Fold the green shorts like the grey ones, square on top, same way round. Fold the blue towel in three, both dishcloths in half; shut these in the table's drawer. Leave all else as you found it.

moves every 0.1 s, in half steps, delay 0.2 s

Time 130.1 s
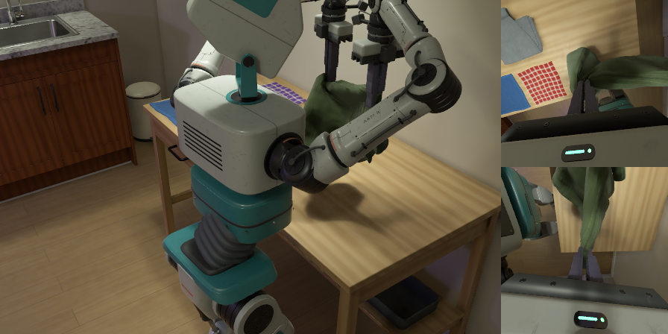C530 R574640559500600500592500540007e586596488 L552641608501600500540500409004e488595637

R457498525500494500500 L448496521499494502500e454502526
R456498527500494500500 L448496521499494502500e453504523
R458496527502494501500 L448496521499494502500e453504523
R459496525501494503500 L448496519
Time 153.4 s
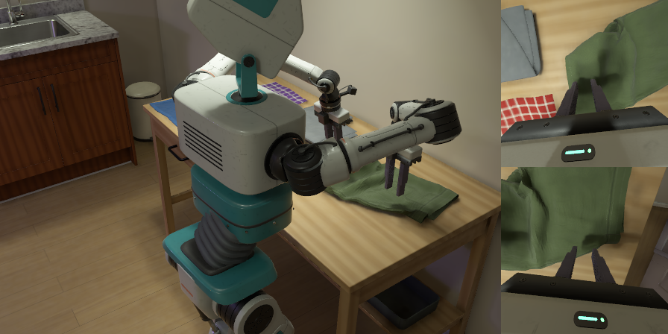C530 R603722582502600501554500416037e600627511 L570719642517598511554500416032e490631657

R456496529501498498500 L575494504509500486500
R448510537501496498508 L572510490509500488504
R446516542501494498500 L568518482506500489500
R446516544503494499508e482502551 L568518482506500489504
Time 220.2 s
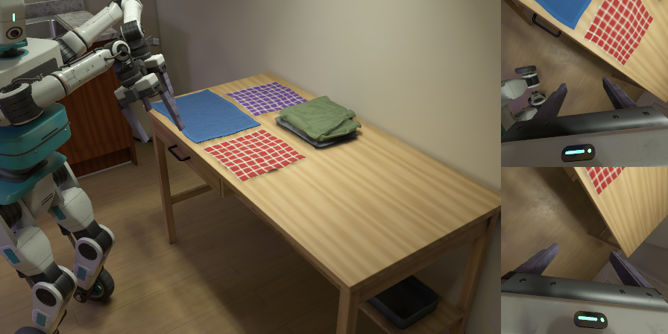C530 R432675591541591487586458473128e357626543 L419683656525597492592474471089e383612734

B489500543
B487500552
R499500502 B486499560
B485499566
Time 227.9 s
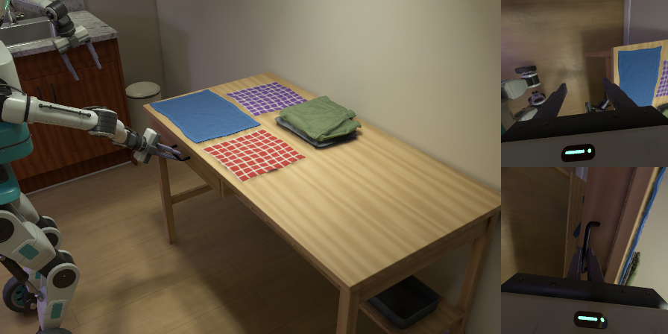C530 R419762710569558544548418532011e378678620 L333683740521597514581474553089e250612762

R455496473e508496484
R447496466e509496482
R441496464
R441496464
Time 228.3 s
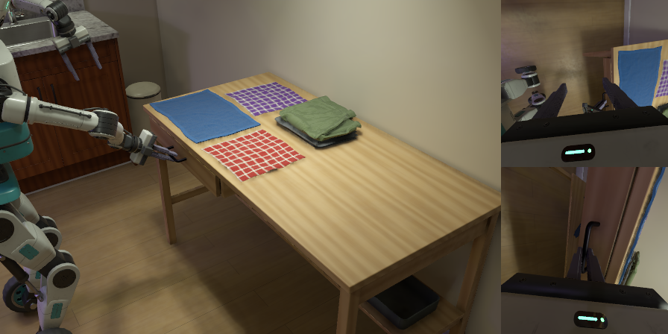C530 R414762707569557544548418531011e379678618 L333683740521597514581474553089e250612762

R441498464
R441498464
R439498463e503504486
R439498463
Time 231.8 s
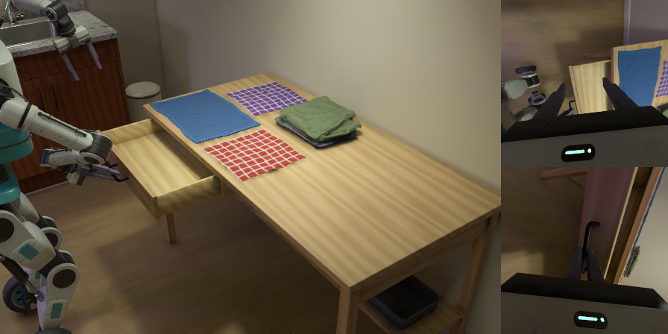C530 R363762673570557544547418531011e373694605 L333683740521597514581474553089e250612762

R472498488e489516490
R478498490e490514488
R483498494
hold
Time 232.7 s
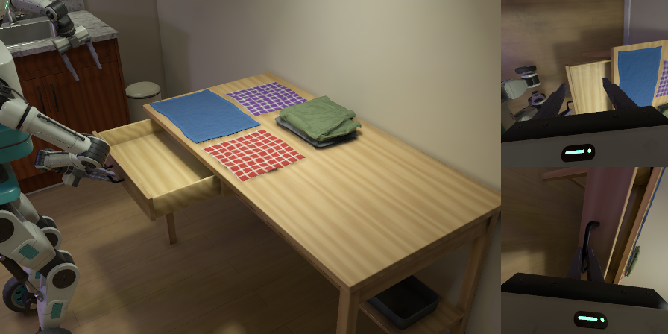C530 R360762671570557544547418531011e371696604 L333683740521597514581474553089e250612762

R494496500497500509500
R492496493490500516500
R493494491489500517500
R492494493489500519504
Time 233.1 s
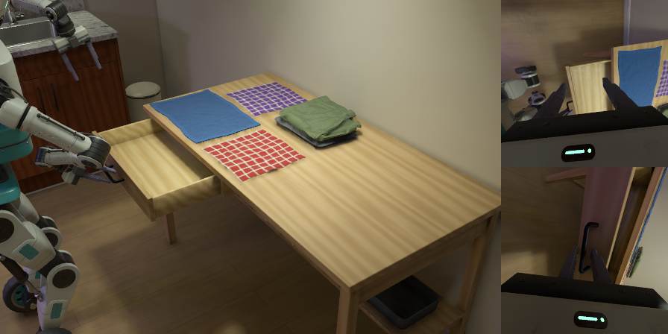C530 R359761671566562542552422534030e373694603 L333683740521597514581474553089e250612762

R492492493487500519500
R494488494486500521504
R491488495487500523500
R493482495486498521506
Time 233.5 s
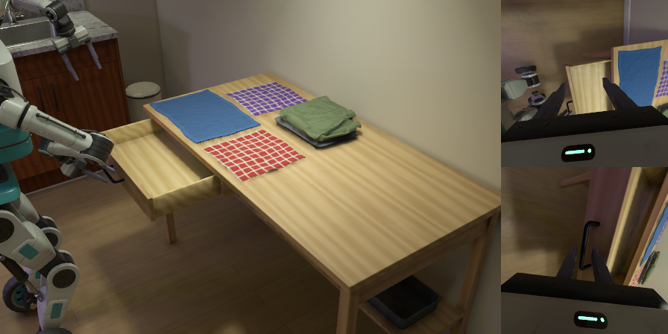C530 R358760670557573537561432540038e376691601 L333683740521597514581474553089e250612762

R498462499483490513500e524460504
R507442505480480508507e531442509
R510432508479474505500e531434509
R510432508479474505506e527434508
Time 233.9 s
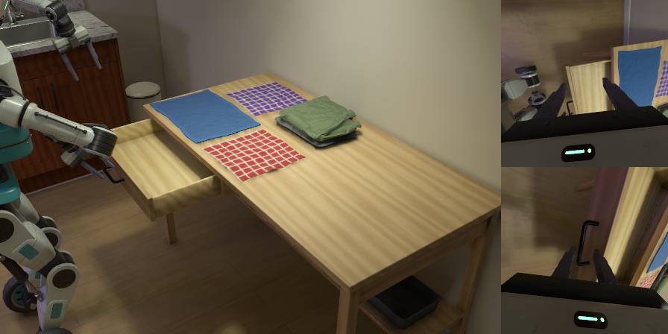C530 R357753669546584530567445551051e380684600 L333683740521597514581474553089e250612762

R511432506479474505500
R511436506480476503500
R507462505489484502500
R502488501
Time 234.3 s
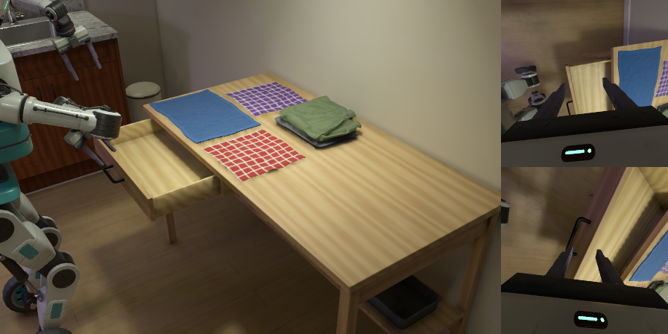C530 R359738671537590525556457571057e386670601 L333683740521597514581474553089e250612762

hold
hold
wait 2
R528492523494488498500 L512510491497486497497
R555484543489476496500 L524522485494472494496
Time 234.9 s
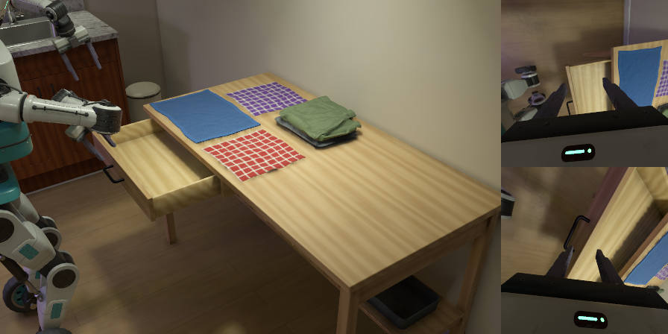C530 R360735671535591523553460575057e387666601 L333683740521597514581474553089e250612762

R564480551487472495500 L531528484493468491500
R563480550489472494503 L530526483493468489500
R561478550489470494500 L528524482493468489497
R563480549489470494500 L530524481493470491495
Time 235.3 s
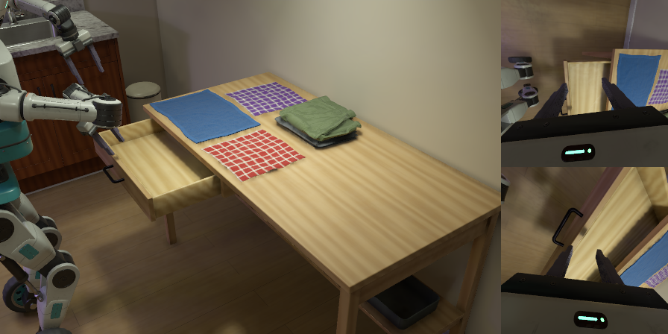C530 R371732680534591522539465585057e389658603 L338688737523596515567473569085e257611762

R563480550489470494500 L530526483493470491500
R563480550489470494500 L528526482493468491497e531496490
R563478550489472494500 L528524482491468490500e535496487
R561480548489472494500 L530524483493468491500
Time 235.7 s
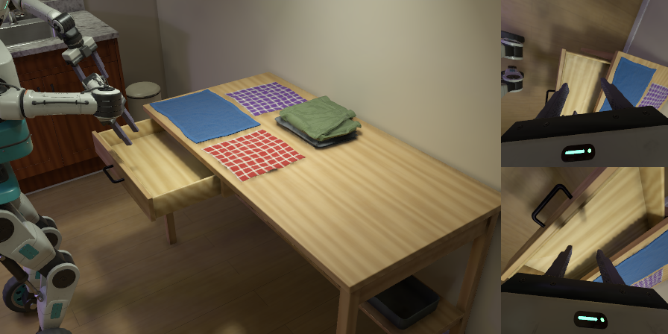C530 R383728690534592522520471594060e389654607 L343693734526595516550473582080e263611761

R563480549489470494500 L530526483493468489500
R563480549489470494503e490480539 L530526483493468489496
R563480550489470494500 L527524484493468491500e536504488
R561480550489470494500 L528524482493468491497
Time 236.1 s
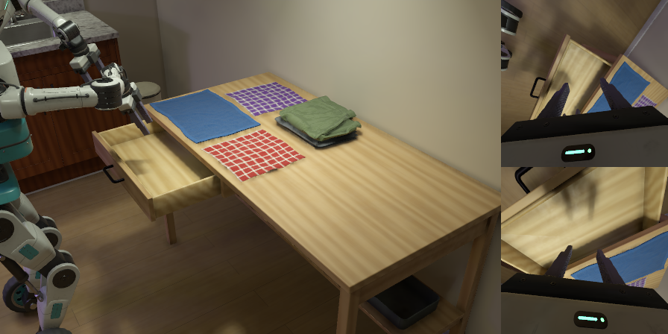C530 R398723702532592521495480598060e386649616 L351699730529594518523475594073e273612757

R561480548489470494500 L530526483493468491500
R560484545489472494500 L530528481491468490500
R545488535493478495500 L543526464491468488500
R527496520495482496500 L554526445491468488497
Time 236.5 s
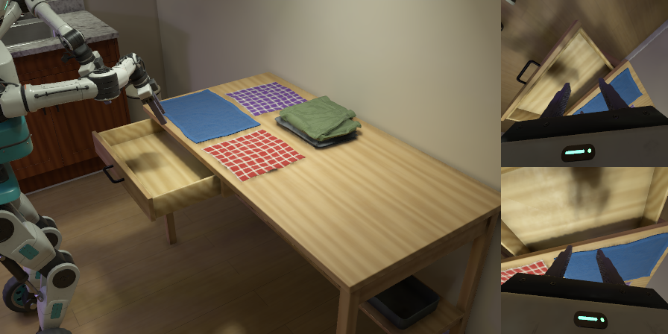C530 R410719712531593520475488596060e383647624 L356704727530593520501479598070e280612755

R521500514496482494500 L560526435491470488500e575514451
R521500514496484494500 L561526437490470488500e572518448
R518500515495484496500 L560528439490468488500e568524448
R518500515495484496500 L560528439490468488497e563526444
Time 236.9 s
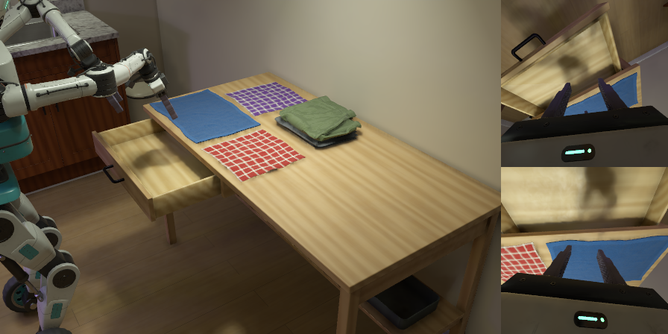C530 R417718717531593520460493592063e379648631 L367710716533592521476486596067e294616747

R518502515495484496500 L561526437490470488500e560532441
R516500514495486496500 L558524440491472488500
R510500508497492497500 L535516464495482492500
hold
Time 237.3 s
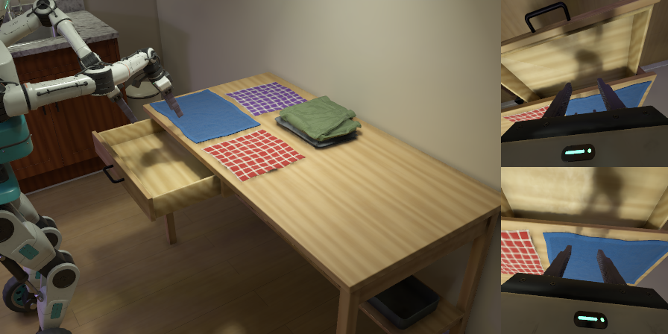C530 R422718721531593520448499586063e375649638 L382716701536591523450497587064e312623732

hold
hold
L500500500
hold
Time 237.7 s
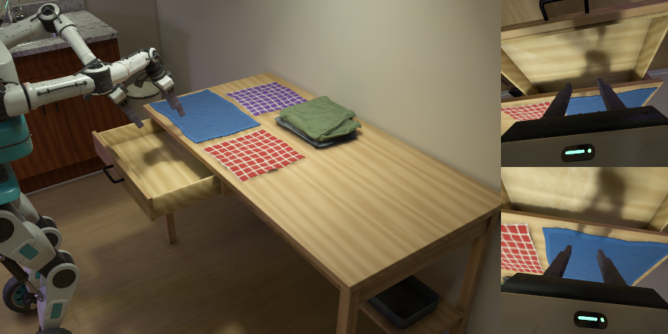C530 R422718722531593520446500584063e374649638 L385718698537590524446500584064e313624730

B503500500
B513500500
B526500499
B539500499
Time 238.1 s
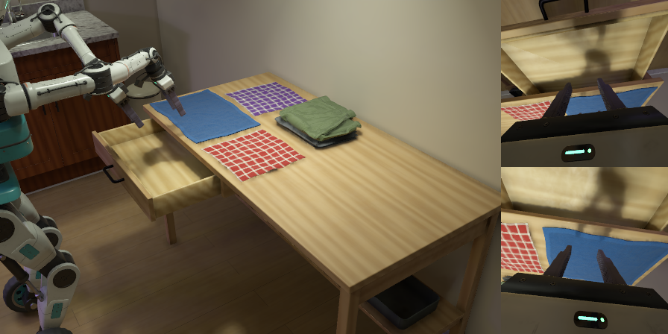C530 R423718722532593520446500584063e375649638 L386718698537590524446500584064e313624731

B549500499
B557500500
B561500499
B562500499
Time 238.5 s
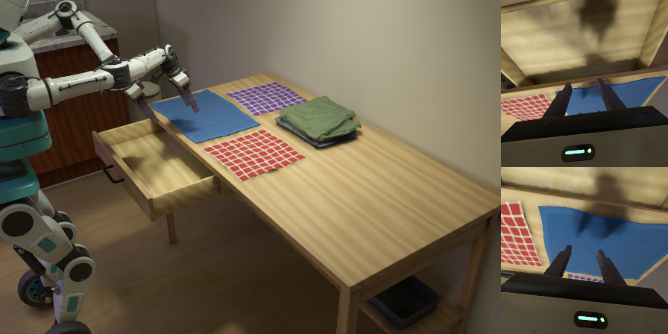C530 R438718731532593520447500585063e388649646 L401718708537590523446500584064e326624739

B559500499
B554500499
B545500499
B534500500
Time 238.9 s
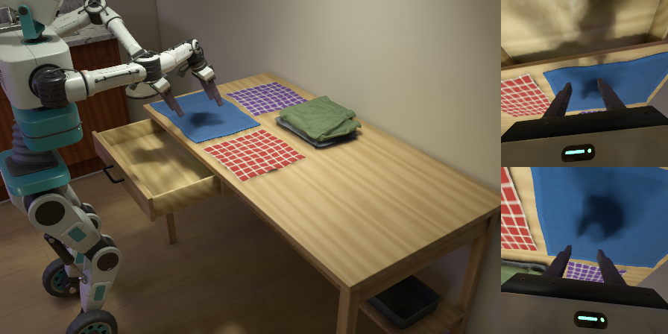C530 R461718745532593520447500585063e410649660 L424718722537590523446500584064e349624753

B522500500
hold
hold
hold
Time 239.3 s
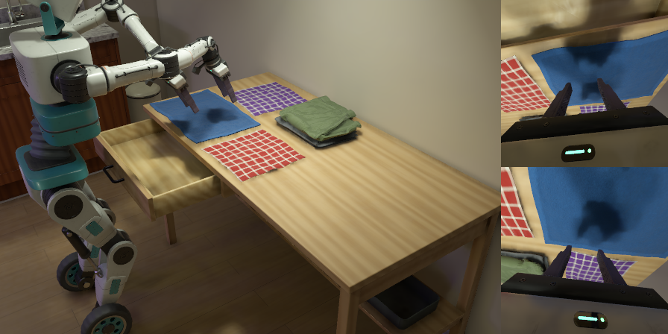C530 R473718752531593520447500585063e424649669 L436718729537590523447500585064e363624761

hold
hold
hold
hold
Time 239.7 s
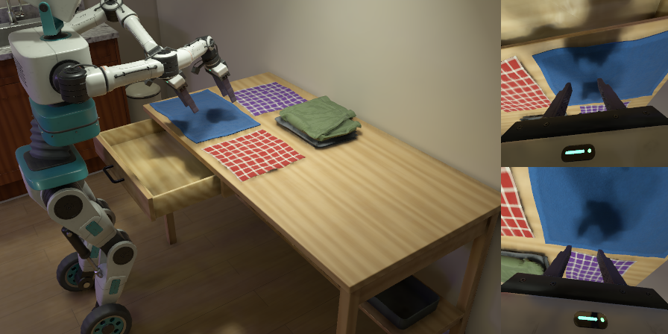C530 R472718752532593520447500585063e424649668 L435718728537590523447500585064e363624761

R499524502500500500497 L499524504500502500497
R499548504500502500500 L499548508500502500496
R498558506 L500558511500502500500
R500556506501502498500 L499556508501502498500
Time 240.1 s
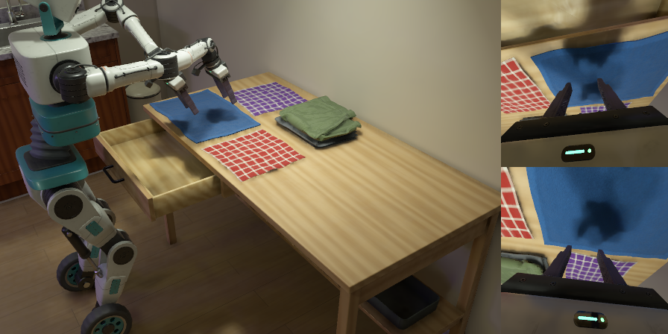C530 R472721752532593520447500585063e424650669 L435721729537590523447500585064e363625761

R501556504501502498497 L499556508501502498500
R499552504 L500552506
R499536504 L501534504500502500500
R499518502 L499516502
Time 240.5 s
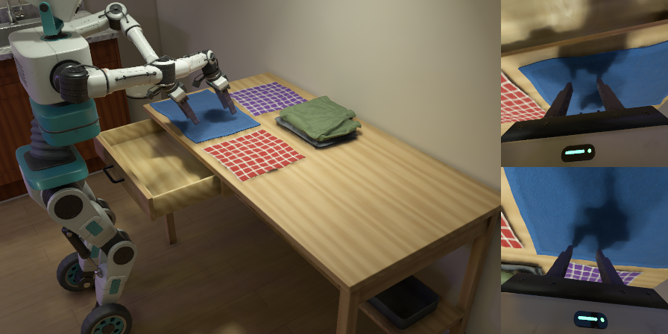C530 R472734753533593519449500586057e420657672 L435734731538590523448500586060e365633762

R500506500 L500508500501500498497
R500506500 L500508500
R502508501 L500508500
R500508500 L500508500
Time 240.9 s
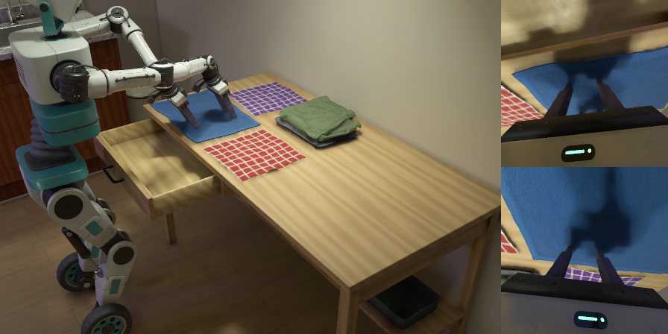C530 R472738753533592519448500586057e418661674 L435738731539589523449500586060e365636762

R500506500500502500500
L500506500499500502500
R500506500500500500500
hold
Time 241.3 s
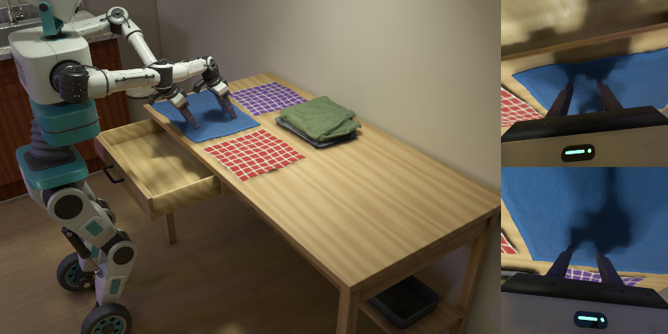C530 R472738753533592519449500586057e417661674 L435738731539589523449500586057e366637762

hold
hold
R500506500500500500492 L500506500500500500493
hold
hold
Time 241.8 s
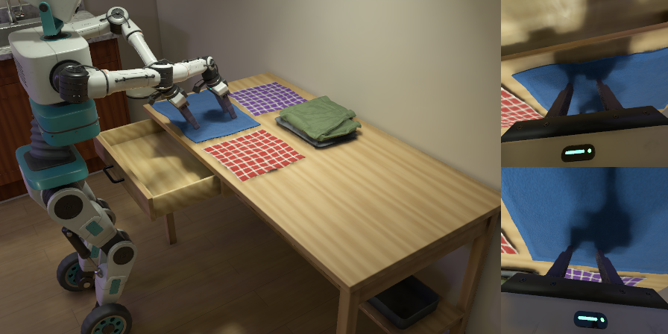C530 R472738753533592520449500586057e418661674 L435738731539589523449500586057e366637762

hold
hold
hold
R500506500499500502493 L498506499499500502492
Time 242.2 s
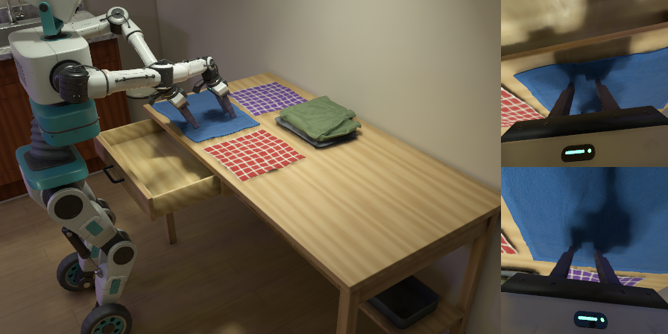C530 R472738754533592520449500586049e418661674 L435738731539589523449500586050e366637762

hold
hold
hold
R499506497498500499493 L500506500499500502493
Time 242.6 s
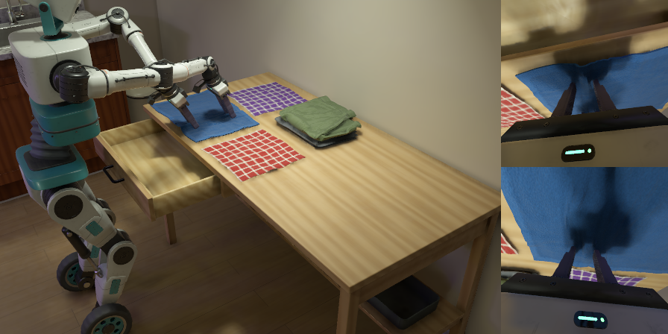C530 R472738754533592520449500586043e417661674 L435738731539589523449500586043e366637762

hold
R501506498
hold
R501506498499500502492 L498504499500500500493
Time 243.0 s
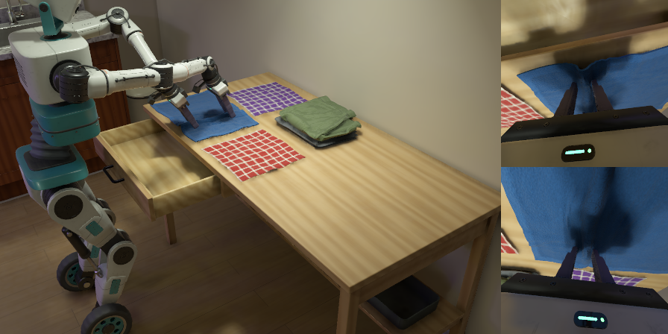C530 R472738754533592520449500586036e418661674 L435738731538589523449500586036e366637762

hold
hold
hold
R501506498500500500493 L500506500499500502492
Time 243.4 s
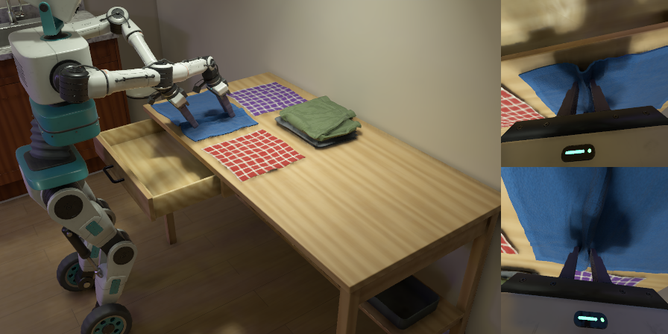C530 R472738754533592520449500586028e417661674 L435738731539589523449500586029e366637762

hold
hold
hold
R501506498498502499493 L498504499500500500493
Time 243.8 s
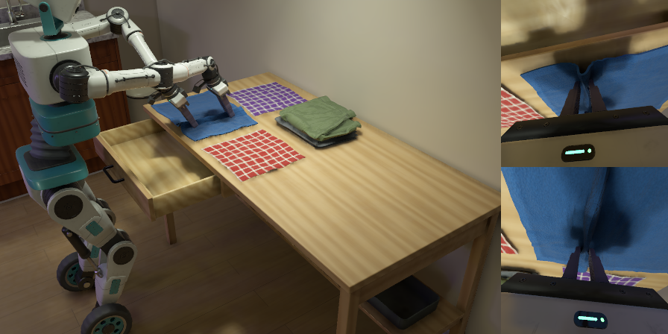C530 R472738754533592520449500586021e418661674 L435738731539589523449500586021e366637762

hold
hold
hold
R501506498499500502494 L500506500499500502494
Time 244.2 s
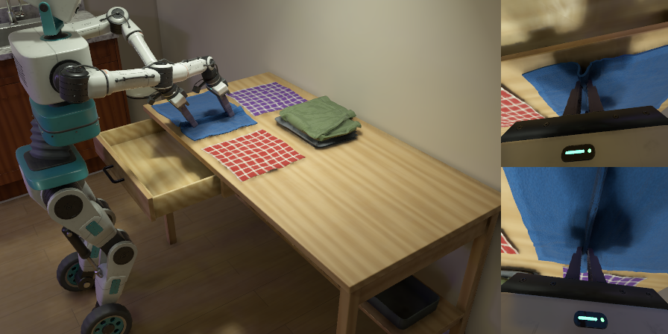C530 R472738754533592519449500586014e417661674 L435738731539589523449500586014e366637762

hold
R501506498500500500500
hold
hold
